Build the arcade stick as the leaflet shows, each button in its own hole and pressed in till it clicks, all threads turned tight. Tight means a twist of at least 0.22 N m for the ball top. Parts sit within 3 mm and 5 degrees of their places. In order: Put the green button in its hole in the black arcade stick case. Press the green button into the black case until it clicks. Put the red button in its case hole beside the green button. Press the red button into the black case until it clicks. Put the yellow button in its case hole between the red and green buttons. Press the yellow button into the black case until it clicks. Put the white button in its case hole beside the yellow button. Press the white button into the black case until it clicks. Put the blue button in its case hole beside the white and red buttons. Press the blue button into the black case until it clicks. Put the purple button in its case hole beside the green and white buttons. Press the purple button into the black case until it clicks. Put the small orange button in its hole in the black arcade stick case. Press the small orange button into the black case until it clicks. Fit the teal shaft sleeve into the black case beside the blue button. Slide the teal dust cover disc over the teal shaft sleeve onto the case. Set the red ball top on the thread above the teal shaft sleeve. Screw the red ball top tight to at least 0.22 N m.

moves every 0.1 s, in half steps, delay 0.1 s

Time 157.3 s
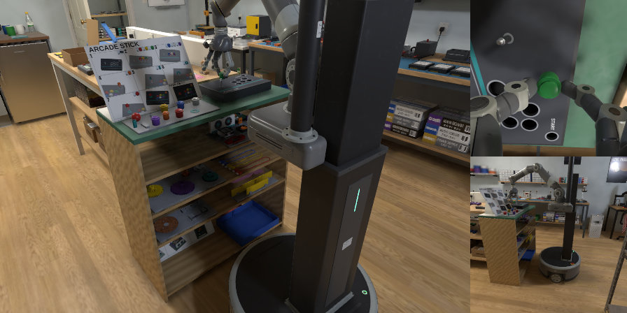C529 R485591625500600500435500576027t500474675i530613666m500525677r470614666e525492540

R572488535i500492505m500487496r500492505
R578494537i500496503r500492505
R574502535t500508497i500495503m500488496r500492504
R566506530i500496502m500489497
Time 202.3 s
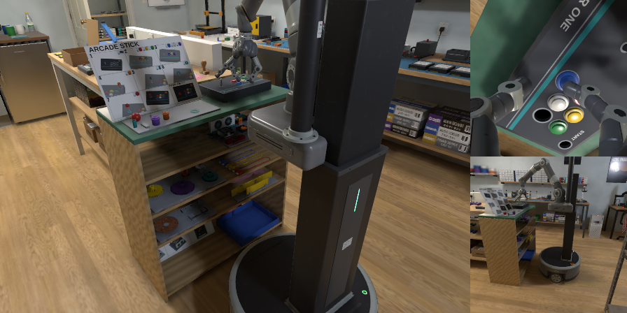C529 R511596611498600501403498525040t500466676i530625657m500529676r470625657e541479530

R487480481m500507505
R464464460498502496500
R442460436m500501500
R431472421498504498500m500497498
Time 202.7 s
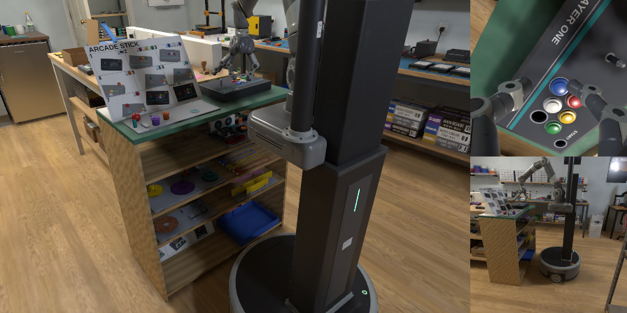C529 R506591605499600501403499526046t500466676i530625657m500536681r470625657e541477526

R427482417
R427488419500504500500m500498498
R427490417500504500500
R427492417498504500500
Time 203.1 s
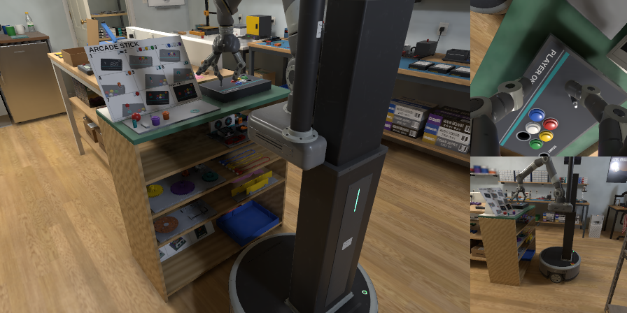C529 R489587587500600501404500529043t500466676i530625657m500532678r470625657e537472515

R427496419498506500500
R427498417
R427500417500504500500
R427502419500506500500
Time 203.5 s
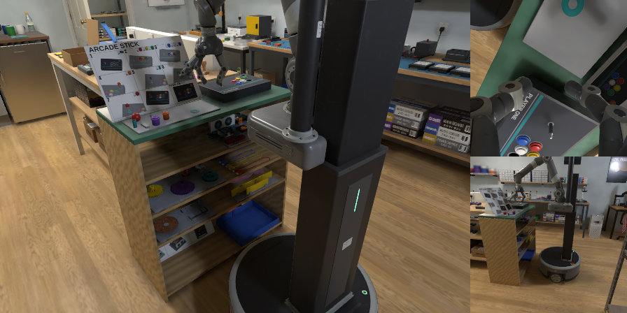C529 R473586569500600501405500532043t500466676i530625657m500532678r470625657e534470508

R427504417498506500500
R427504417498504502500
R427506417500504502500
R427510417500504500500
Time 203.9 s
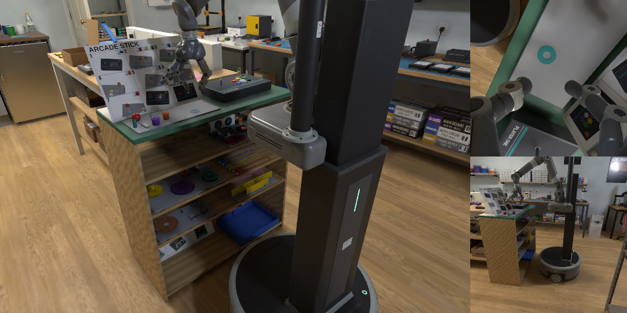C529 R456587551500600500407500536043t500466676i530625657m500532678r470625657e529470504

R427512417500504500500
R427514419500504502500
R429518417498504502500
R431522423498504502500
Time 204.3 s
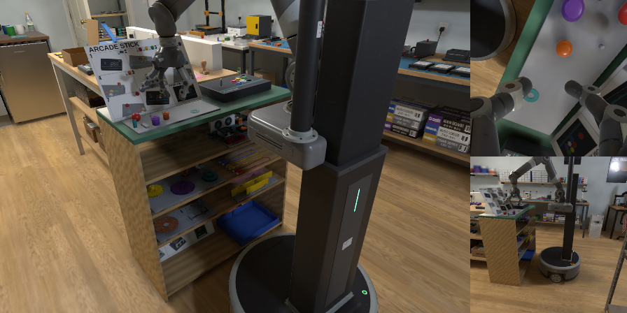C529 R440590532500600500408500540043t500466676i530625657m500532678r470625657e521472502

R436526430500504500500
R448526441
R463524456
R480518475
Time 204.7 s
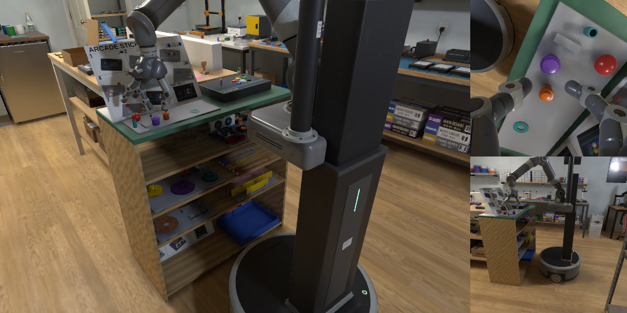C529 R427596518501600500409501542043t500466676i530625657m500532678r470625657e511477500

hold
R498500500
R500498500500500502500
R500500500
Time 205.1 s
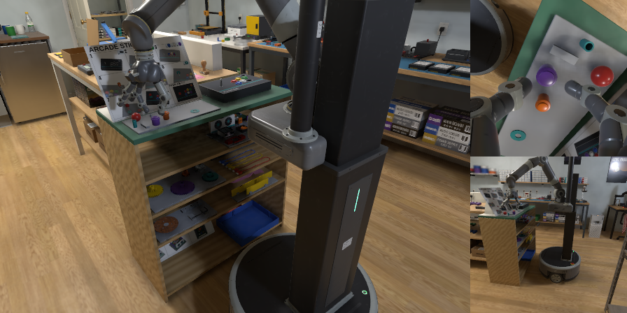C529 R425597516500600500409500542043t500466676i530625657m500532678r470625657e508478500

hold
R502504500
R504514500
R504522498
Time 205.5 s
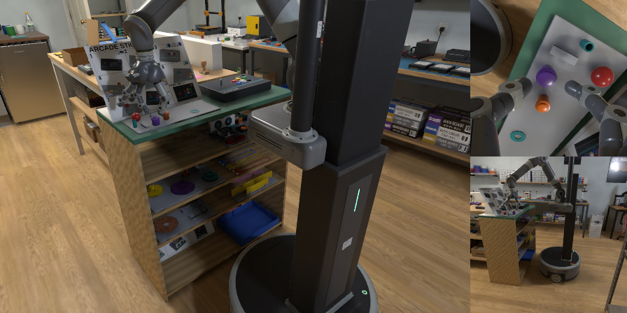C529 R425598516500600500409500542043t500466676i530625657m500532678r470625657e508478500

R502526500
R502526500
R502522500
R500514500
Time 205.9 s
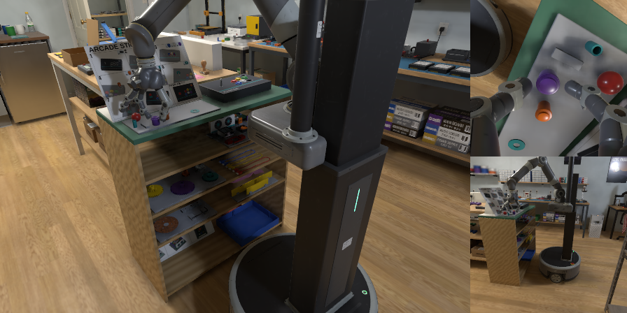C529 R426604516500600500409500542043t500466676i530625657m500532678r470625657e506479501

hold
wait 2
Rt500505500m500495500
hold
Rt500505500
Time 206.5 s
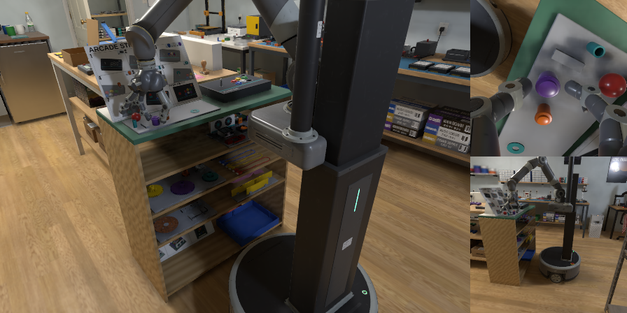C529 R426605516500600500409500542042t500466676i530625657m500532678r470625657e506480501

Rt500505500m500495500
Rt500507498i500498502m500490497r500498502
Rt500503500i500500501m500497500r500501500
Rt500505499i500498502m500492498r500498502
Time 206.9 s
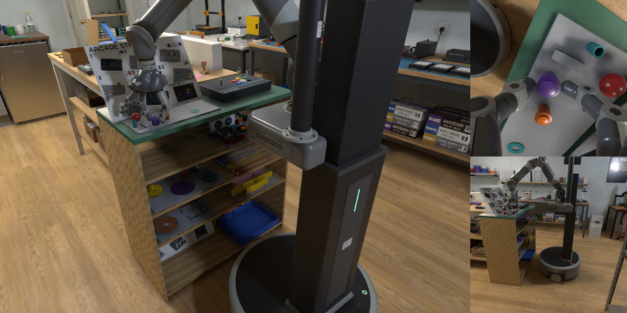C529 R426605516500600500409500542030t500472676i530624657m500526678r470624657e506480501

Rt500511497i500493506m500484495r500495504
R502490502t500514495i500491508m500478492r500491508
R508472506t500512496i500492507m500482494r500491507
R519456523i500494504m500484495r500493505
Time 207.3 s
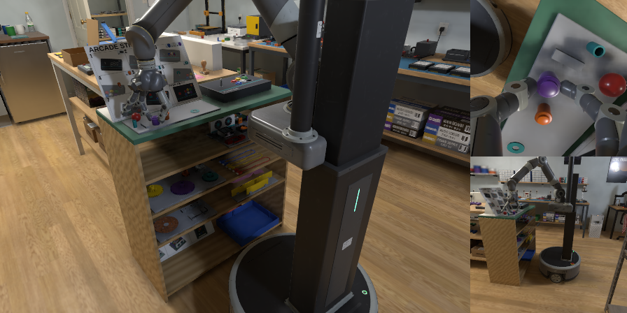C529 R426604516500600500409500542028t500473676i530617664m500524678r470618663e506480501

R535450546t500509497i500494504m500486495r500494504
R550454563t500508498i500496503m500487496r500493505
R561460574500498500500m500488496r500492505
R565466580t500507498m500489497r500494504
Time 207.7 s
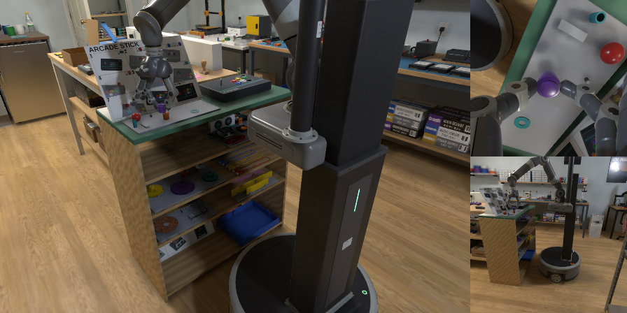C529 R433594525500600500409499542028t500473675i530606672m500524678r470610669e515475501

R565472584498498498500i500501499r500498501
R565478584t500507498m500490497r500498501
R567480584500498498500r500499500
R569482585t500506498i500498501m500491497r500498501
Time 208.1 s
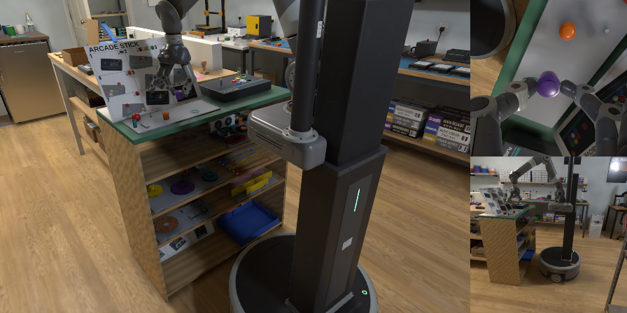C529 R447588543500600499408500540028t500473676i530607671m500525678r470604672e524471503

R567488584i500496502r500497501
R567490586500498500500r500496502
R567492586i500496502
R567494584502498498500i500496502m500490497r500496502
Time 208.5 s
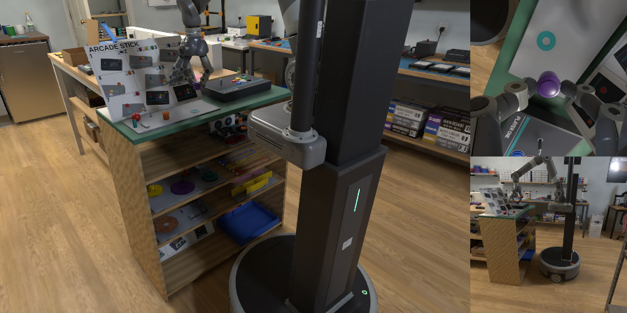C529 R463585562500600500408500538028t500473676i530604672m500525678r470601674e531470506

R567496584i500495502
R567498584500498498500
R569500587500498500500i500496502r500498500
R569502587500498500500i500496502r500498500
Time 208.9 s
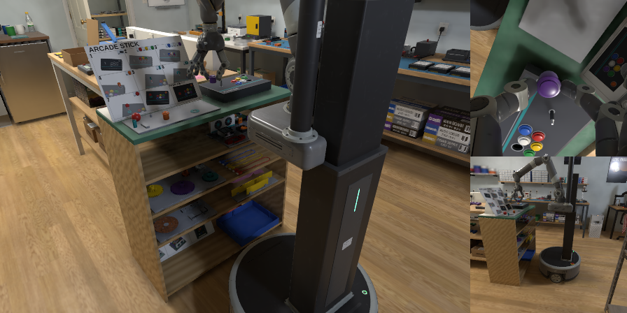C529 R478583580500600500407500537028t500473676i530599675m500525678r470597676e534471512

R567502584
R567506584502498500500
R567508586502498500500
R567510584
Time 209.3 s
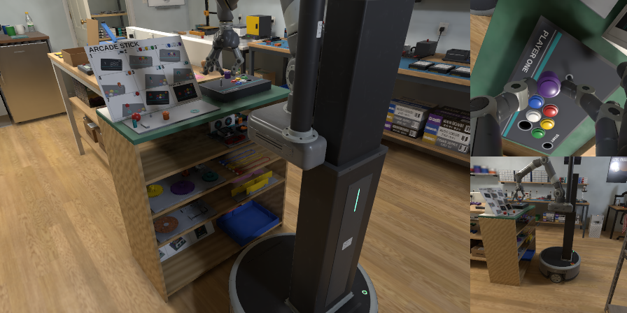C529 R495585602500600500406500535028t500473676i530595676m500525678r470595676e537476523

R567514584500498500500
R565516580
R559520574
R548520561
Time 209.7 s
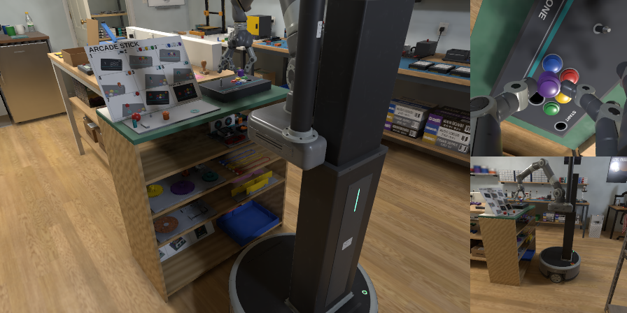C529 R508587618500600499406500534028t500473676i530595676m500525678r470595676e539481532

R535518546
R522514527
R509506511
hold
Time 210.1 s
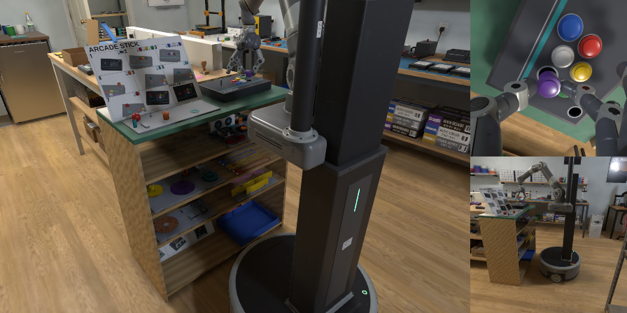C529 R516591628500600499406500534028t500473676i530595676m500525678r470595676e541487540

hold
hold
R500512500
R500524500
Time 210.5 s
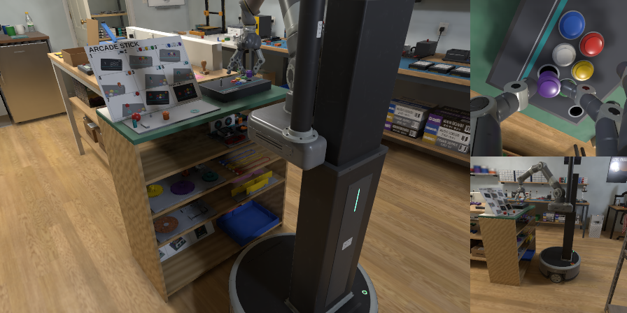C529 R517591628500600500406500534028t500473676i530595676m500525678r470595676e541487540

R500524500
R500518498
R500512498
R500510500
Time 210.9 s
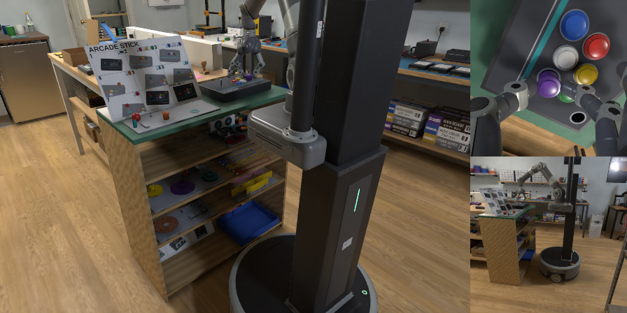C529 R517596628500600500406500534028t500473676i530595676m500525678r470595676e541488541

hold
hold
hold
Rt500503499m500495498
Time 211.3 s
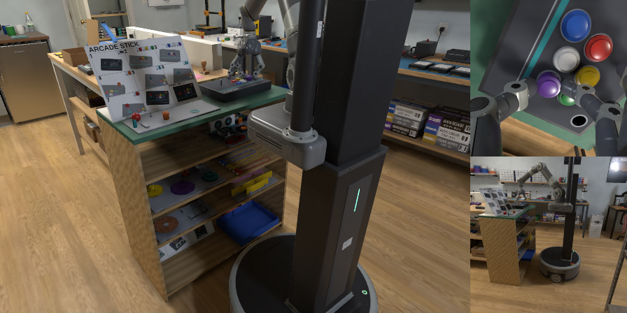C529 R517597628500600500406500534028t500473676i530595676m500525678r470595676e541488542

R500500500500498500500t500501500m500499500
Rt500498500m500502500
Rt500497500m500503500
Rt500496500m500503500
Rt500495500i500508496m500505500r500508496
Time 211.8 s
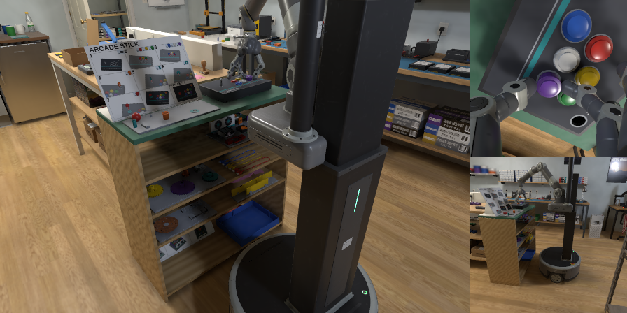C529 R517597628500600500406500533032t500471676i530595676m500527678r470595676e541488542

Ri500517491r500516491
Rt500497500i500523486r500517491
Rt500498500i500519487r500519488
Rr500515489
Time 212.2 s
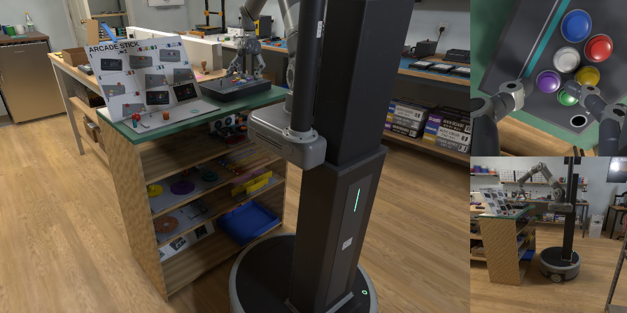C529 R517597628500600500406500533041t500467676i530610669m500532678r470608669e541488542

R504494498i500508493r500511492
R512482495r500506495
R525478490i500504497
R537486486r500501499
